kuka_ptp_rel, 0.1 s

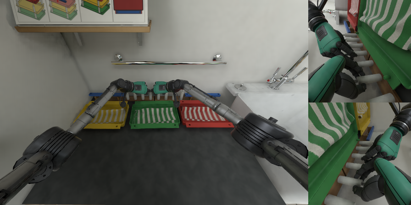R joints 72 19 -64 56 82 -34 -86, 736 -30 71, 71 1 -71, 0 100 1, 14, tips 16 32 124, 24 60 126, 6 61 125, -10 43 56, -22 42 52. L joints 61 16 -38 58 68 -47 -95, 737 79 69, 70 0 -71, -1 100 -1, 13, tips 15 -31 124, 24 -60 126, 6 -59 125, -10 -43 56, -22 -42 51. Torso joints 199. Base. Head 0 33. Camera 167 0 511, 73 0 -69, 0 -100 0

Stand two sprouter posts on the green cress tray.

R: PTP_REL {A1 0.05, A2 0.02, A3 -0.02, A4 0.07, A5 -0.06, A6 -0.03, A7 0.12}
R: GRIP(0.0)
L: PTP_REL {A1 0.02, A2 0.02, A3 -0.02, A4 0.10, A5 -0.05, A6 -0.04, A7 0.12}
L: GRIP(0.3)
